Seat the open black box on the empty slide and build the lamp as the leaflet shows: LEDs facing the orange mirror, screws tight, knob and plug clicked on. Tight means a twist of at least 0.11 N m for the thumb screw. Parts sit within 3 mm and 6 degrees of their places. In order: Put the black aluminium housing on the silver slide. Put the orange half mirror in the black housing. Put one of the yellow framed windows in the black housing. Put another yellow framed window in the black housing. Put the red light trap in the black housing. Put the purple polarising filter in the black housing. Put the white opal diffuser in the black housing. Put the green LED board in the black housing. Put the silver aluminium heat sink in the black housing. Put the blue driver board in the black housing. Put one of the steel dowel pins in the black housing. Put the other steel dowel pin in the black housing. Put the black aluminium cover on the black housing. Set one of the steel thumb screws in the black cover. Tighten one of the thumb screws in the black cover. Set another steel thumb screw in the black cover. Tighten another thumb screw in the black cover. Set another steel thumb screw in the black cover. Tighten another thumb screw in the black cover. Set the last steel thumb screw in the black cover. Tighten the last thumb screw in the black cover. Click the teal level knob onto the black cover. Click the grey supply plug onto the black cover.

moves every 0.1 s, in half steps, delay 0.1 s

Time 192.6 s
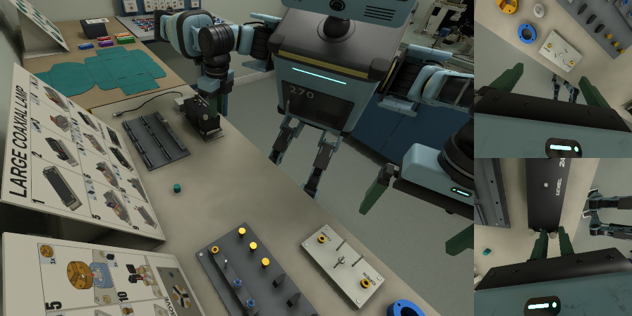C544 R492606403501600499546500589021e448563467 L570578292500600500415500553110e632546331

R500500500500380500500
R500500500498380501500
R500502500499380503500e498510497
R500500500501378502500
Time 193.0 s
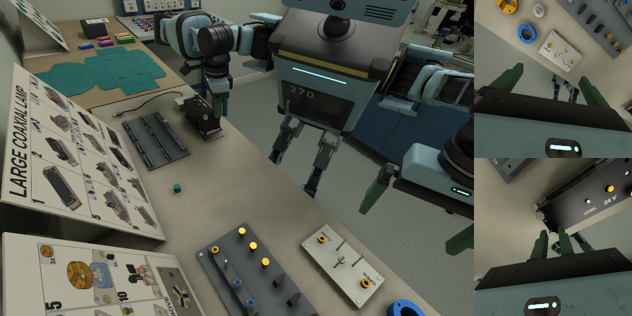C544 R492606403501600499460502592021e447565466 L570578292500600500415500553110e632546331

R500500500501378502500e499504498
R500500500500382500500
R500500500500384500500
R500500500500386500500e499510498
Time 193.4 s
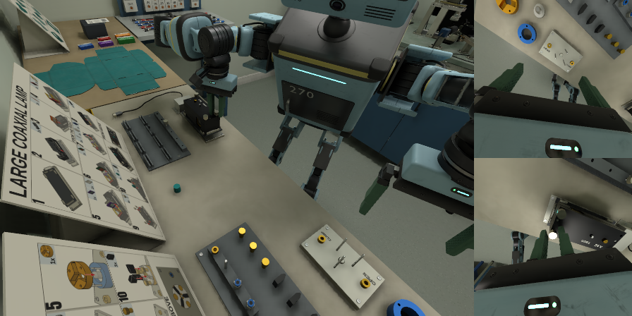C544 R492606403501600499404501526021e447567466 L570578292500600500415500553110e632546331

R500500500499392503479
R500500500498462501500
R500502500500552500500e502492499
R500500500502602499500
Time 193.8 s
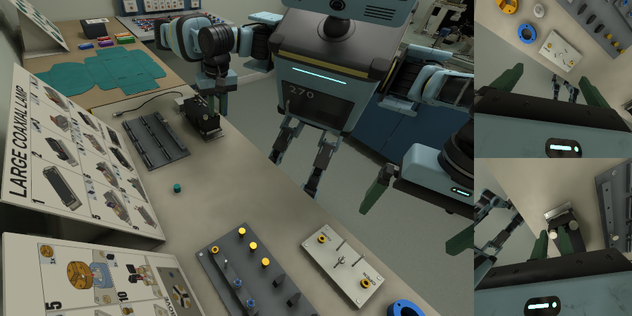C544 R492606403501600499407501464021e447569465 L570578292500600500415500553110e632546331

R500498500500614500500
R500500500499616498500e500490504
R500502500499618498500
R500502500501620497500
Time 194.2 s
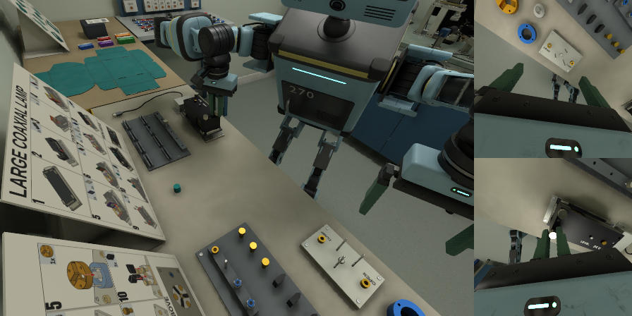C544 R492606403501600499409501542013e447567465 L570578292500600500415500553110e632546331

R500500500501620497500e500488504 Le500500500
R500500500499620498500
R500500500500622500500
R500500500499622498500e502490503
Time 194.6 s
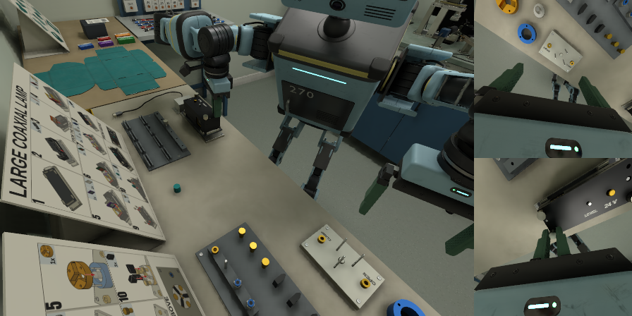C544 R492606403501600499466501594013e447564466 L570578292500600500415500553110e632546331

R500500500499620498500
R500500500499620498500
R500500500499622498500e502488503
R500500500502622499500
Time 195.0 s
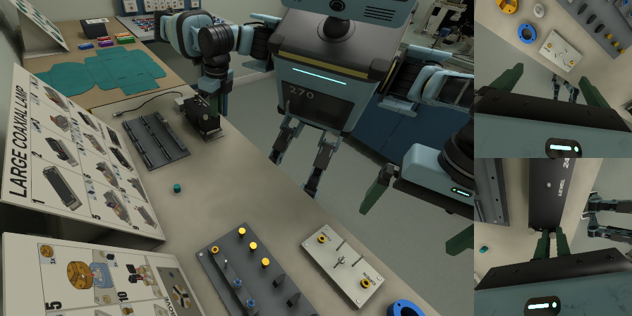C544 R492606403501600499561500579013e448563467 L570578292500600500415500553110e632546331

R500500500502620499500
R500500500500620500500e500490504
R500500500499620498500
R500500500499620498500e504486502
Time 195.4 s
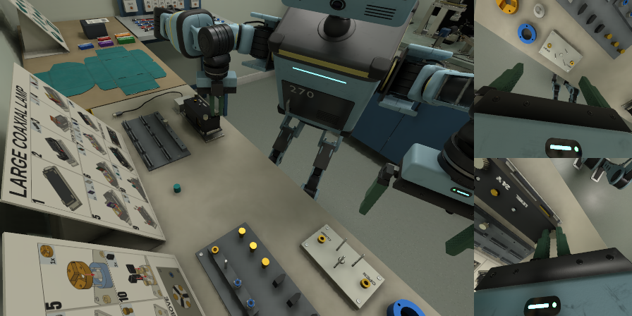C544 R492606403501600499600499501013e448560467 L570578292500600500415500553110e632546331

R500500500502622499500
R500500500501622497500
R500500500499620498500e504486502
R500500500500620500500
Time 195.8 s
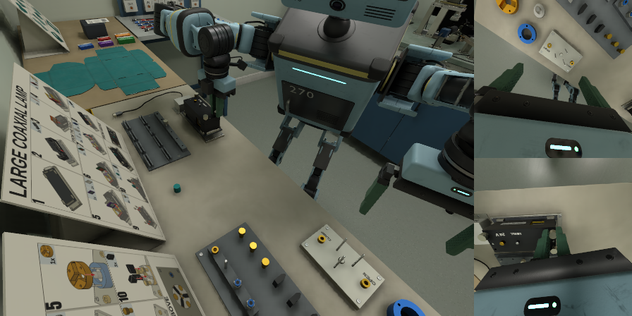C544 R492606403501600499563499422013e448558468 L570578292500600500415500553110e632546331

R500500500502620499500
R500500500501622497500
R500500500499620498500e503486505
R500500500500590500500
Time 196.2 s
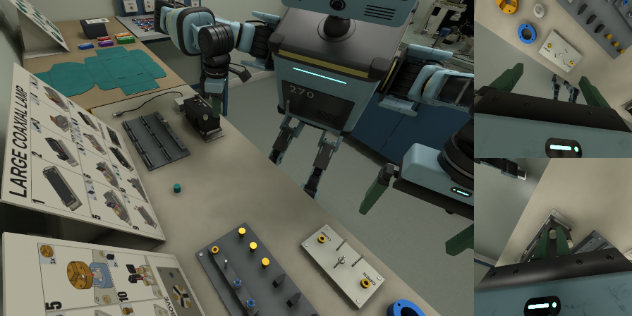C544 R492606403501600499479499402013e449556468 L570578292500600500415500553110e632546331

R500500500500542500500
hold
hold
R500500500500450500510
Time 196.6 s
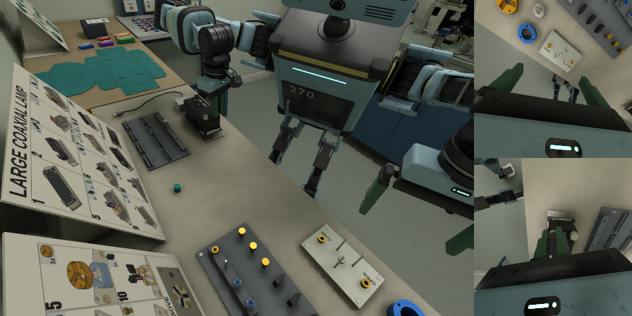C544 R492606403501600499442500419013e449554469 L570578292500600500415500553110e632546331

R500500500500400500508
R500500500500382500500e497510499
R498500501499382503500
R500500500499380503500
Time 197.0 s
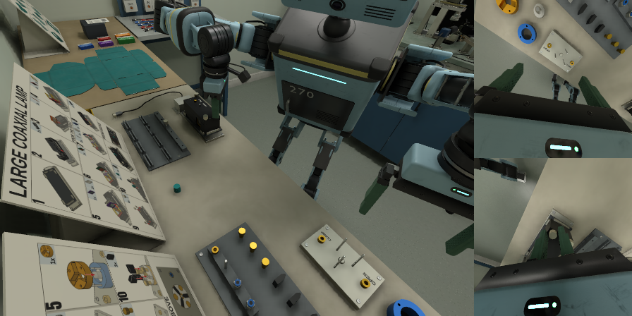C544 R492606403502600499495499400021e449556468 L570578292500600500415500553110e632546331

R500500500500380500500e499508498
R500500500500380500500
R500500500498380501500
R500500500498380501500e499508498
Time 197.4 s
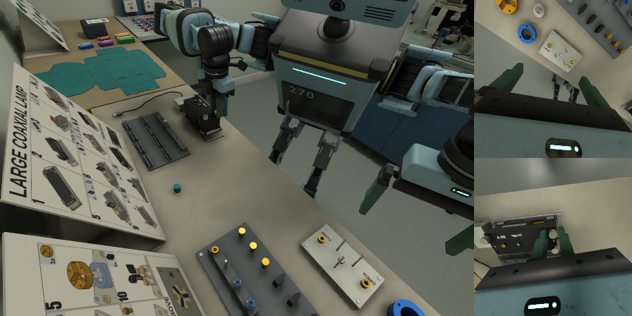C544 R492606403501600499575499434021e448558468 L570578292500600500415500553110e632546331

R500500500498380501500
R500500500501380502500
R500500500501380502500
R500500500500380500500e498506501
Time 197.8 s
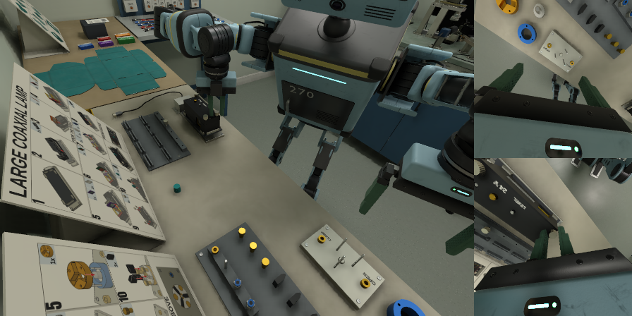C544 R492606403501600499599499517021e448561467 L570578292500600500415500553110e632546331

R500502500498380501500
R500500500498382501500
R500500500500382500500e499508498
R500500500501380502500
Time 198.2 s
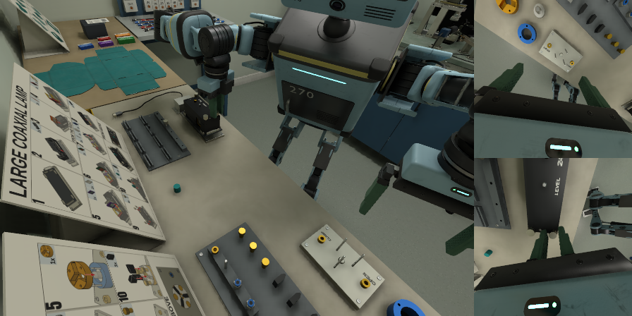C544 R492606403501600499549500587021e448563467 L570578292500600500415500553110e632546331

R500500500499380503500
R500500500500380500500e499512498
R500500500500380500500
R500500500501380502500e497506499
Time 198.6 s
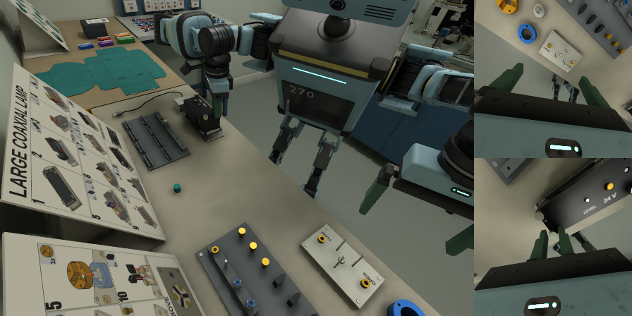C544 R492606403501600499463501593021e447565466 L570578292500600500415500553110e632546331

R500500500499380503500
R500500500500380500500
R500502500500380500500e501506497
R500500500501380502500
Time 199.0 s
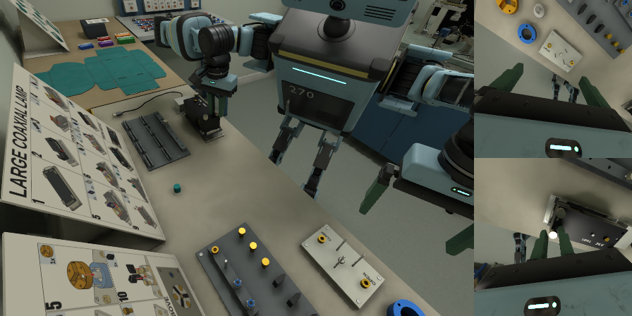C544 R492606403501600499408501540021e447567465 L570578292500600500415500553110e632546331

R500500500499396503479
R500500500500478500500
R500500500500564500500e499492503
R500500500500606500500
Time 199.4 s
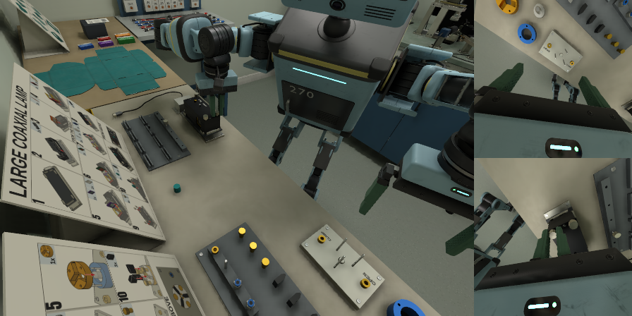C544 R492606403501600499406501466014e447569465 L570578292500600500415500553110e632546331

R500500500499616498500
R500500500499618498500e499488505
R500500500501620497500
R500500500501620497500
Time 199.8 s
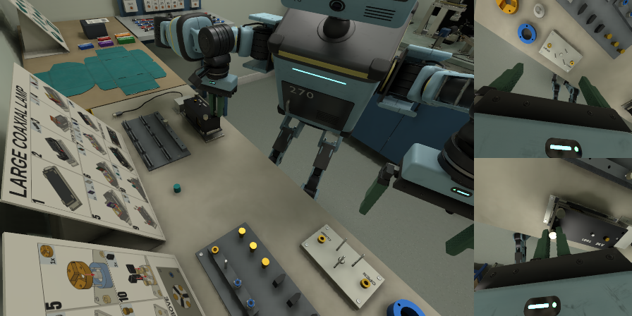C544 R492606403501600499414501550013e447566466 L570578292500600500415500553110e632546331

R500500500499620498500e501488506
R500500500499620498500
R500500500499622498500
R500500500499622498500
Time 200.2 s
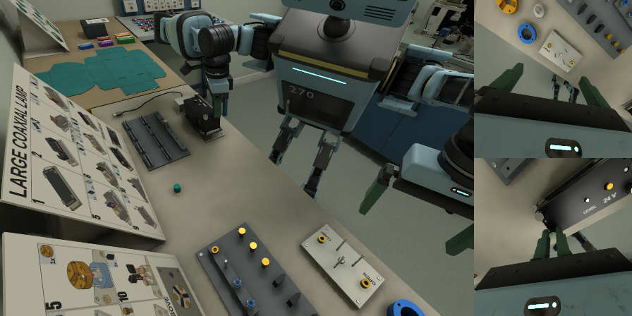C544 R492606403501600499474501597013e447564466 L570578292500600500415500553110e632546331

R500500500499620498500e502488503
R500500500499620498500
R500500500499622498500
R500500500501622497500e502488503
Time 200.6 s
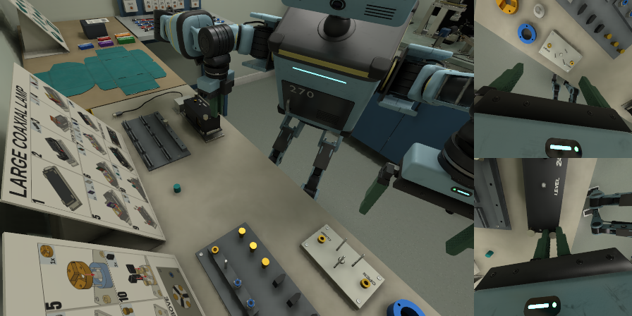C544 R492606403501600499560500580013e448562467 L570578292500600500415500553110e632546331

R500500500502620499500
R500498500502620499500
R500498500500620500500e500488504
R500500500500620500500
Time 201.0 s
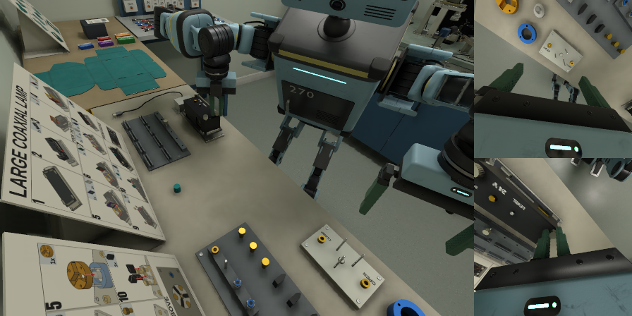C544 R492606403501600499600499492013e448560467 L570578292500600500415500553110e632546331

R500498500499620498500
R500498500501622497500e502490503
R500500500501622497500
R500498500500620500500e502486503
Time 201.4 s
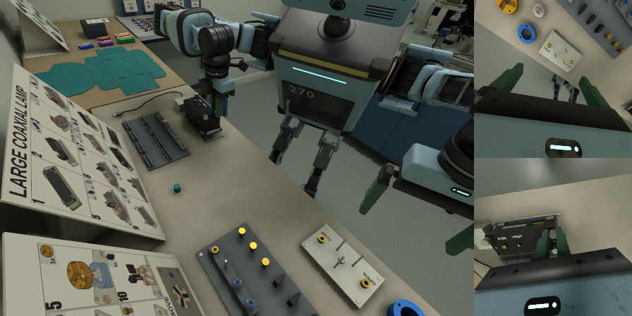C544 R492606403501600499556499417013e448558468 L570578292500600500415500553110e632546331

R500498500500620500500
R500498500499622498500
R500498500499614498510e503486505
R500498500499540498508
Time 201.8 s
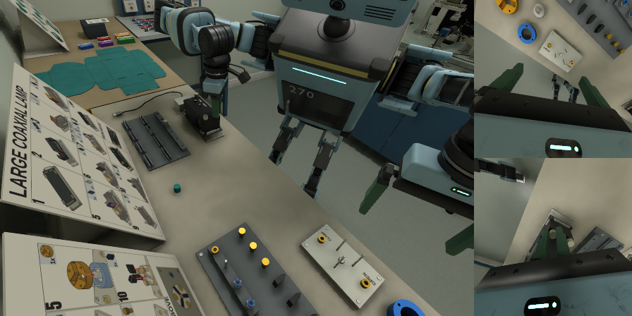C544 R492606403501600499470499405013e449556468 L570578292500600500415500553110e632546331

R501500502500446500500
R500502500501394502500
R500500500501380502500e498508497
R500500500500378500500
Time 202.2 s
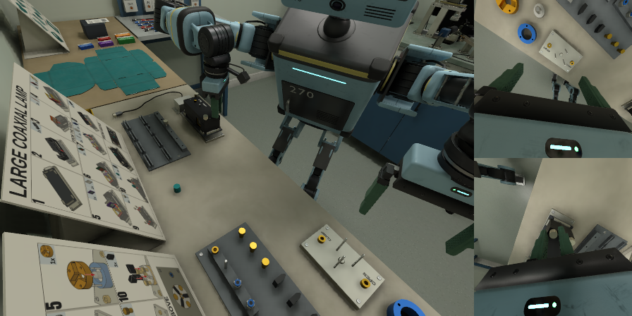C544 R492606403501600499486499401021e449556468 L570578292500600500415500553110e632546331

R500500500500378500500
R500502500498380501500e499510498
R500500500498380501500
R500500500498380501500
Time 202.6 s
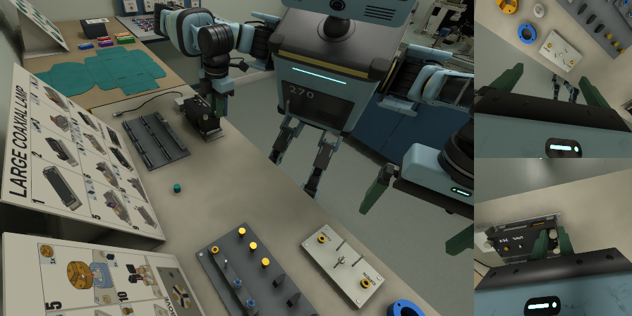C544 R492606403501600499569498428021e448558468 L570578292500600500415500553110e632546331

R500500500501378502500e498508497
R500500500501378502500
R500500500498380501500
R500502500500380500500e499510498
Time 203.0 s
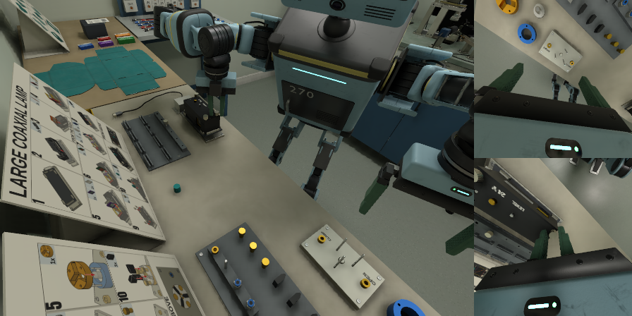C544 R492606403501600499600499510021e448560467 L570578292500600500415500553110e632546331

R500500500500380500500
R500498500500380500500
R500500500498378501500e501506497
R500500500499378503500
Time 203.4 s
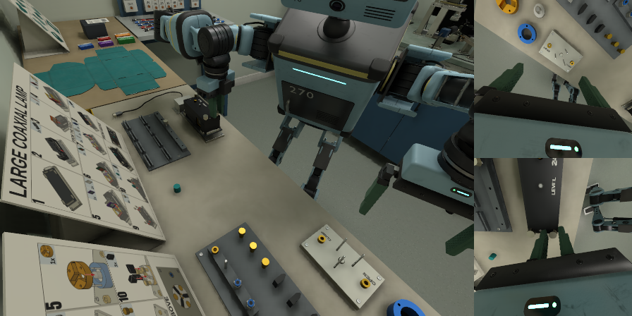C544 R492606403502600499555500584021e448563467 L570578292500600500415500553110e632546331

R500500500499380503500
R500502500500380500500e499512498
R500500500500380500500
R500500500501380502500e498506497
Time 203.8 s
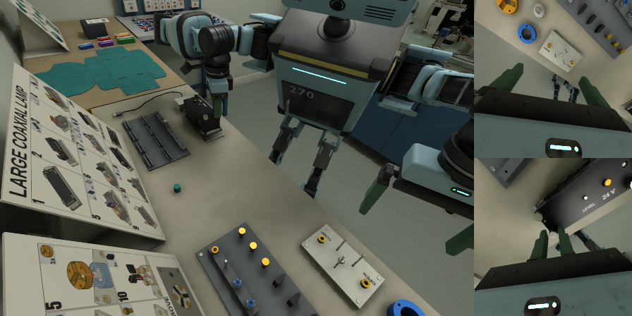C544 R492606403501600499469501595021e447565466 L570578292500600500415500553110e632546331

R500500500501378502500
R500500500500380500500
R500500500500384500500e498506501
R498500501498386501500
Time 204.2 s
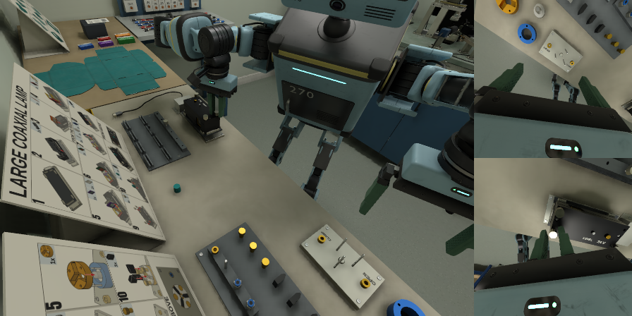C544 R492606403501600499406502535021e447567465 L570578292500600500415500553110e632546331

R500500500499386503500
R500500500501414502500
R500500500500460500500
hold
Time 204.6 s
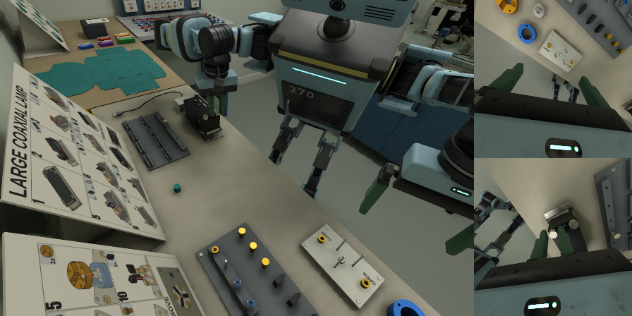C544 R492606403501600499409501459021e447569465 L570578292500600500415500553110e632546331

R500500500
R500500500500502500479
R499500498500532500500e499494503
R500500500500578500500
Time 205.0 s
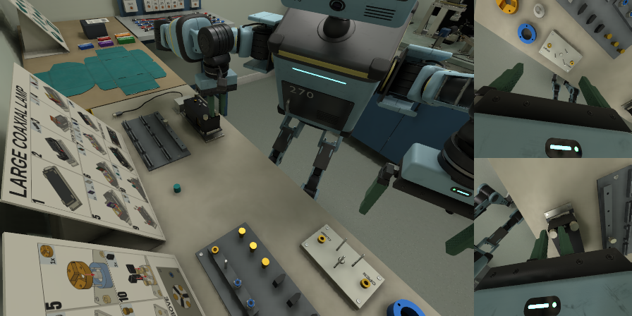C544 R492606403501600499410501456020e447569465 L570578292500600500415500553110e632546331

R500500500500610500500e501486502
R500500500502618499500
R500500500501620497500
R500500500499620498500e499490503
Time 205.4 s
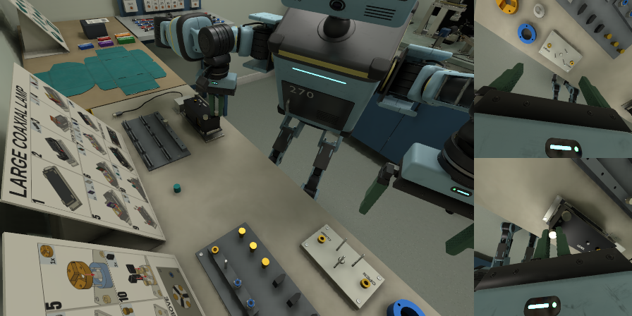C544 R492606403501600499403501525013e447567465 L570578292500600500415500553110e632546331

R500500500499620498500
R500500500499620498500
R500500500499620498500e501488506
R500500500499620498500
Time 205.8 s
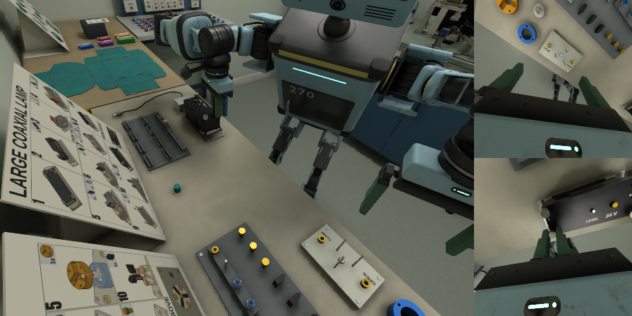C544 R492606403501600499459501591013e447565466 L570578292500600500415500553110e632546331

R500500500499620498500
R500500500501620497500e500492504
R498500501501620497500
R498500501500620500500
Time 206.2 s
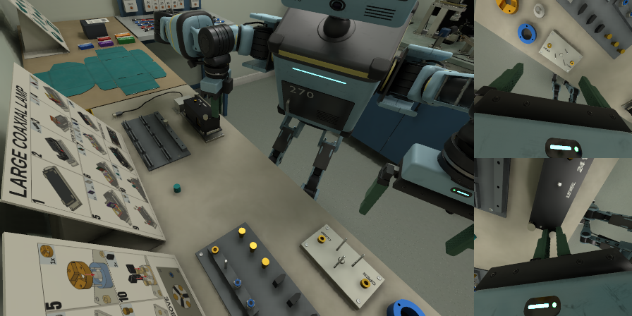C544 R492606403501600499545500589013e448563466 L570578292500600500415500553110e632546331

R500500500500620500500e502484503
R500500500502618499500
R501500502502618499500
R501500502502620499500
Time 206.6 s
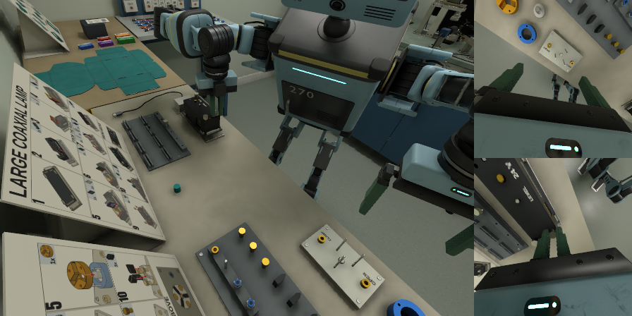C544 R492606403501600499598499522013e448561467 L570578292500600500415500553110e632546331

R501500502499620498500e504488502
R500500500499620498500
R500498500501620497500
R500498500501620497500e502486503
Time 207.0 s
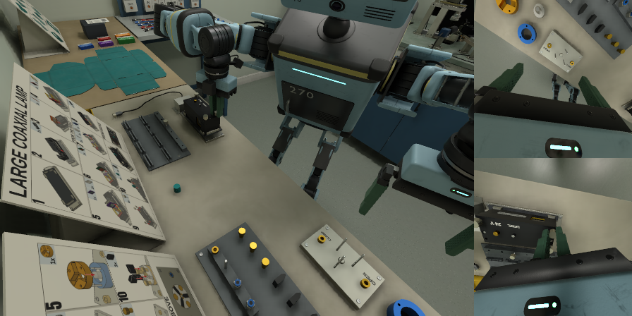C544 R492606403501600499578499438013e448559468 L570578292500600500415500553110e632546331

R500498500501620497500
R502500499500620500500
R502500499500620500500e503488501
R502498499499618498510
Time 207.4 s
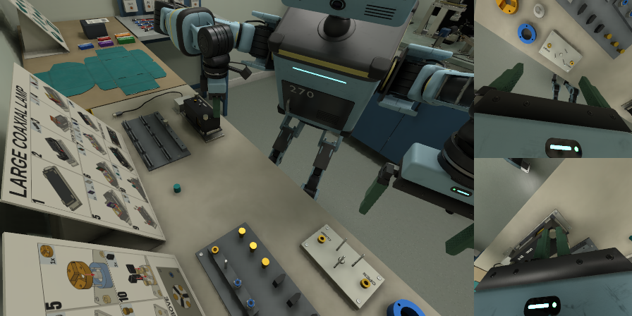C544 R492606403501600499500499400013e448557468 L570578292500600500415500553110e632546331

R500498500499558498508
R500500500500462500500
R500502500501400502500e497506499
R500500500501380502500
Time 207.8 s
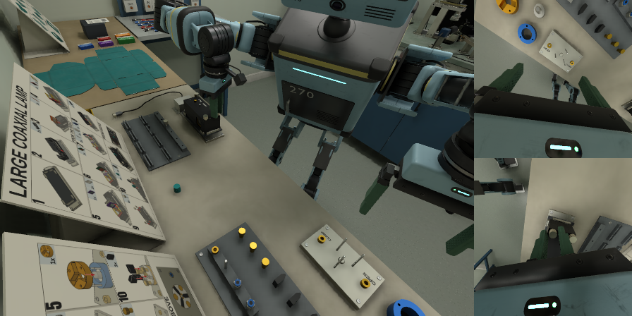C544 R492606403501600499466499406021e449556468 L570578292500600500415500553110e632546331

R500500500500378500500
R500500500500380500500e497510499
R498500501498380501500
R500500500498378501500
